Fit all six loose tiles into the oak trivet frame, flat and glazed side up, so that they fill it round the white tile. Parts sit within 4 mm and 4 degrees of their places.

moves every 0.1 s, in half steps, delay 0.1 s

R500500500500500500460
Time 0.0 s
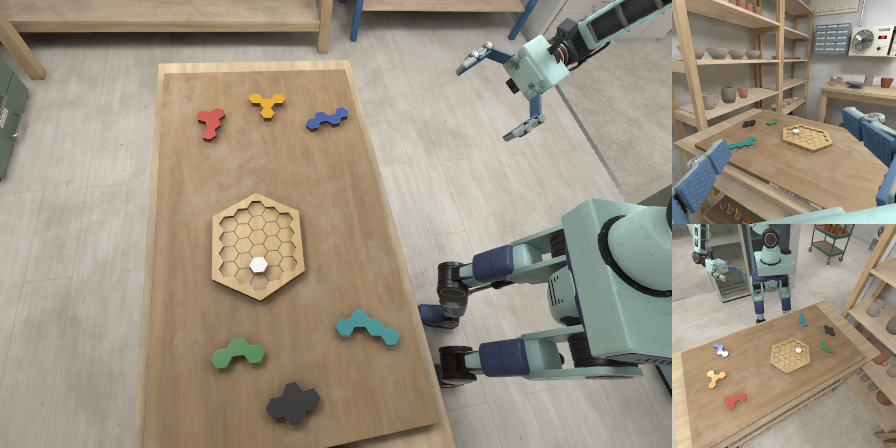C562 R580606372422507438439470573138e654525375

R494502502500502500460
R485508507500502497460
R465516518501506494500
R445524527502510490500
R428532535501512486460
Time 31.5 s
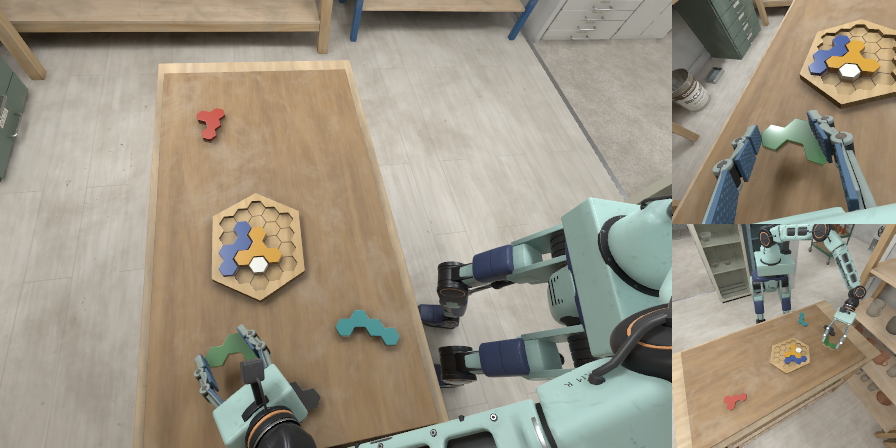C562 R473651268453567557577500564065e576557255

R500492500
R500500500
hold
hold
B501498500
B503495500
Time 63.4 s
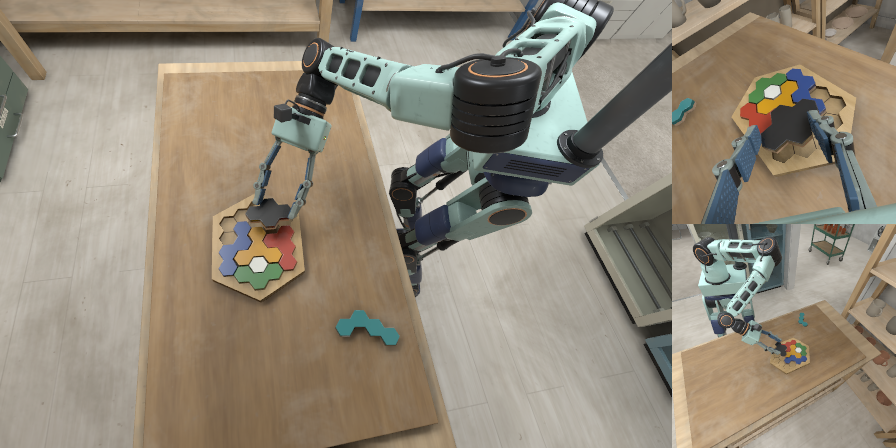C562 R488654342472564428407501536065e554569331

R500508503
hold
hold
hold
R502508499
R502516499
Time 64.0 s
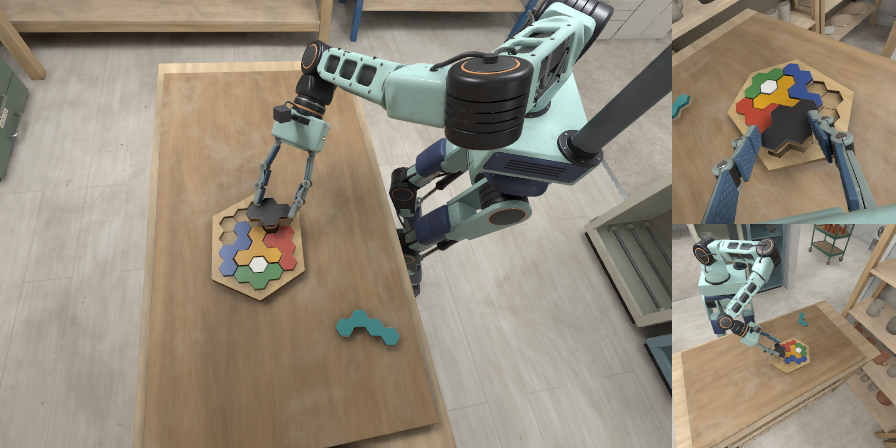C562 R488656343472564428407500537065e554569331

R502514499
R500508500
R500504500
hold
hold
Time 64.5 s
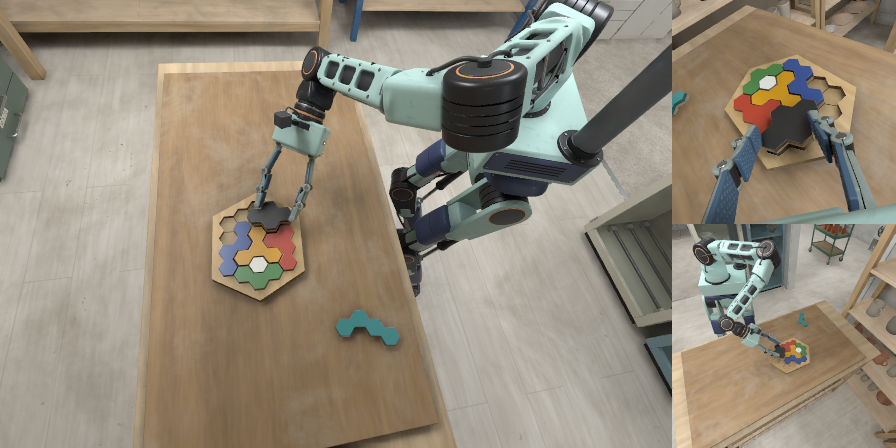C562 R488659342472564428407500537065e553571331

R502500499501500502500
R502502499
R500504500
R500508500
R500510500
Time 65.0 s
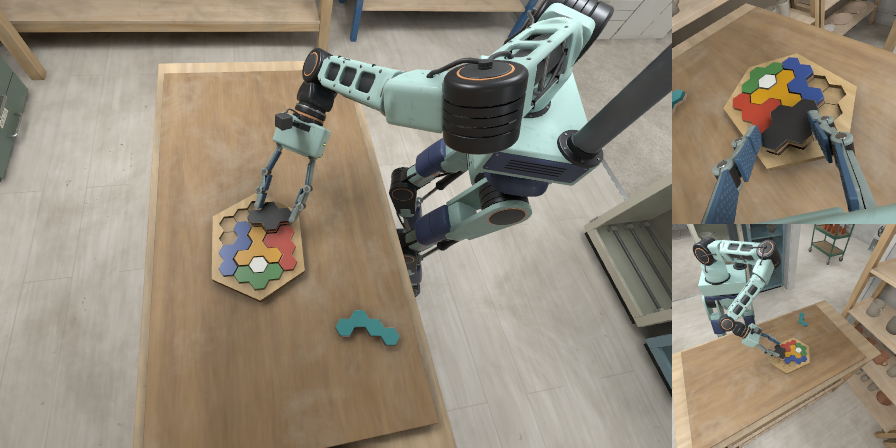C562 R488660342472564429407500537065e553571331

R500510500e500512497
R501510502
R501510502502500499500
R500508500
R500508500
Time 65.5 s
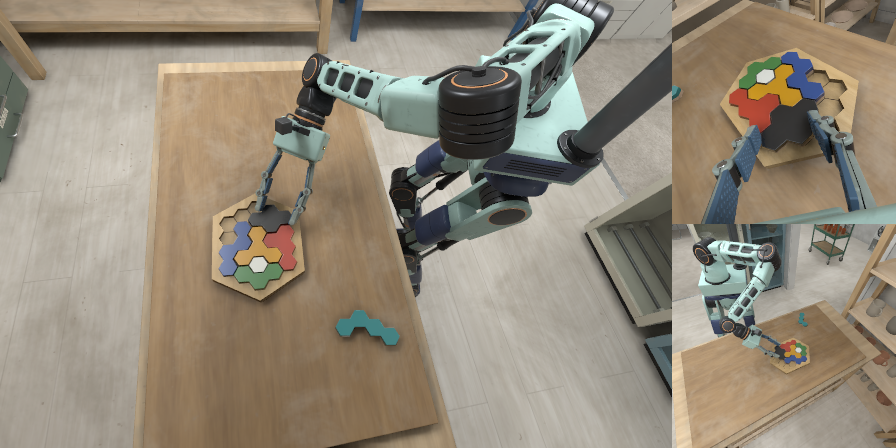C562 R488663342472565429407500537065e553573331

hold
hold
hold
R500502500500500500510
R500502500500500500508
hold
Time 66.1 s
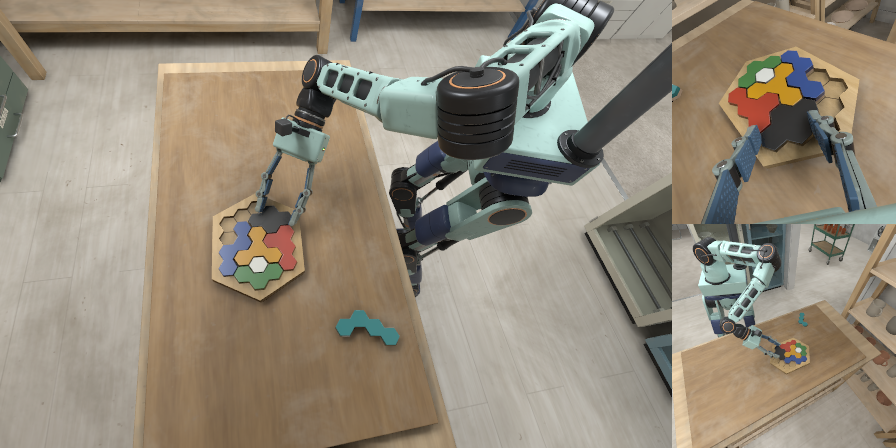C562 R488663342472564429407500537067e553574331

hold
R500498500
R500490500
R503480497
R511468488502502499500e526478481
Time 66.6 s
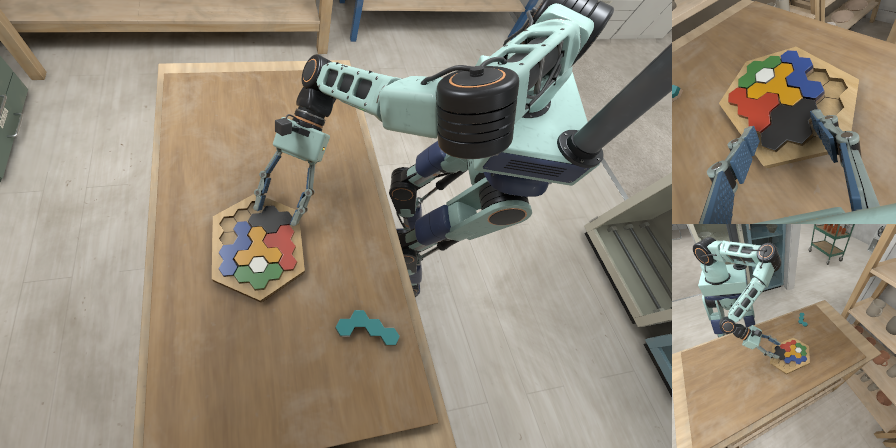C562 R488662342472565429407500537073e553572331

R518460478e535464479
R513472481e519456495
R505490496e497458513
R500500500500500500540e490462519
R519494479503500500540e519460498
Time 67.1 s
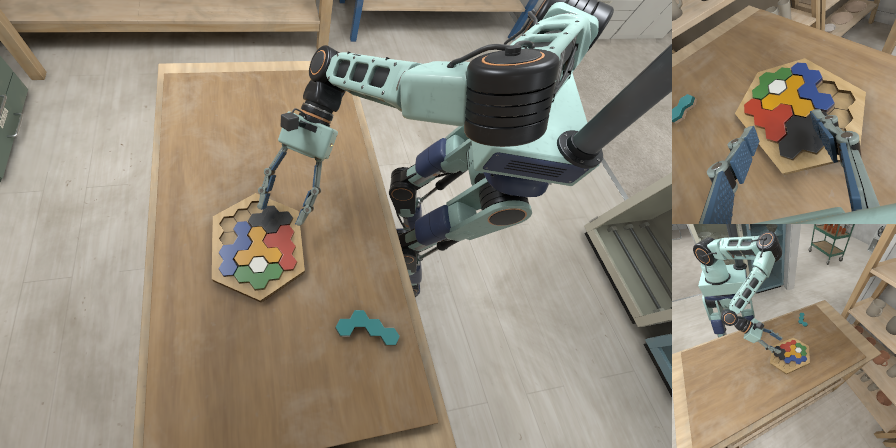C562 R491656339471565430407500538073e557562331

R547480447504502499540e564450471
R568478425506504498535e597450455
R572484418507506497500e611454456
R571492419506504495500e610460464
R571496419506504495500e611464474
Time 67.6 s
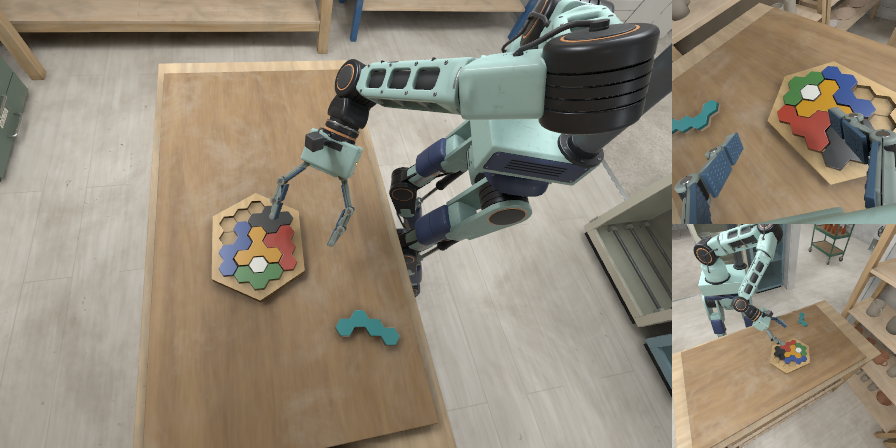C562 R506652323470569434409500541116e581549321

R574498419506504498500e611466482
R574500419506504498500e609468491
R569504420507504497500e602472499
R569506420505504496500e596474504
R568506425505504496500e584482509
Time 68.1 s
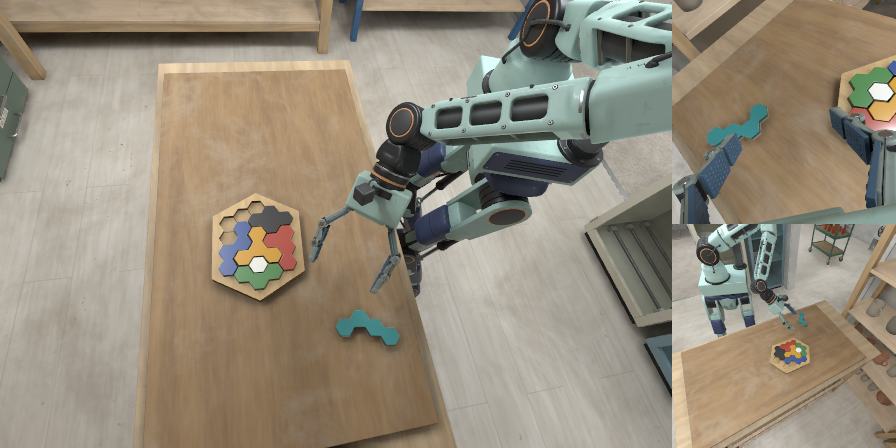C562 R526652300470574440411500545116e611541319

R559508434506504498500e565480514
R545512448e531476516
R531514465502502499500e510484510
R518514480
R508510491
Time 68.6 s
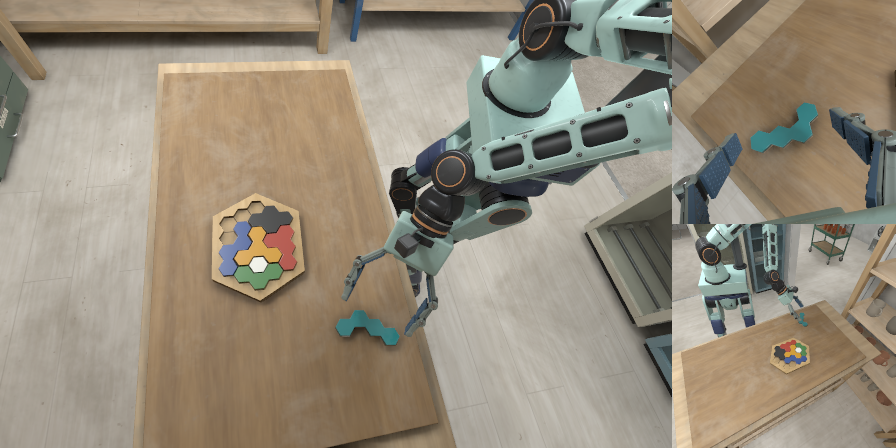C562 R539655286469576443412500548116e620537322

R502506499
hold
hold
R500508497500500500496
R501518492
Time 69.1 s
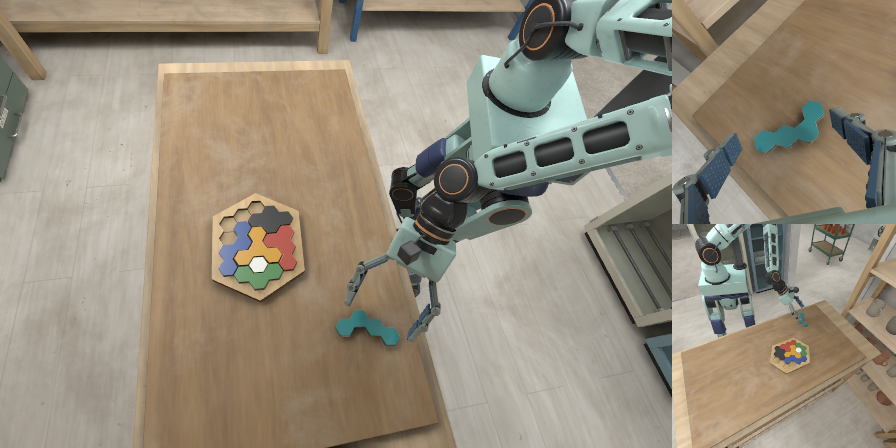C562 R540656285469576443412500548116e620538321

R501526489
R500532490
R498530494
R500526497
R502518499
